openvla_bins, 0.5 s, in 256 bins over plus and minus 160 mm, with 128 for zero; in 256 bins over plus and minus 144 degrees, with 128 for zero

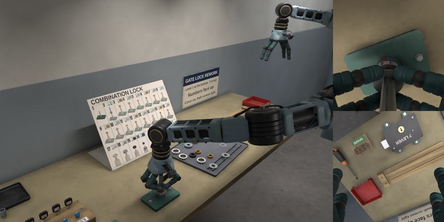R 546 -270 1382, -2 92 39, -95 10 -28, 112, tips 19 -66 131, 19 66 131, -19 66 131, -19 -66 131. L -20 267 953, -2 92 40, -91 15 -39, 9, tips 19 12 108, 19 -13 108, -19 -13 108, -19 12 108. Base. Camera 660, 2 -92 -39

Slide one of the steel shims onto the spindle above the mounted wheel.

128 128 128 128 128 128 255 128 128 128 128 128 128 128 128 128 128 128 128 128 128 128 128 128 128 61 128 138 130 128 117 131 128 118 131 128 139 131 128 128 128
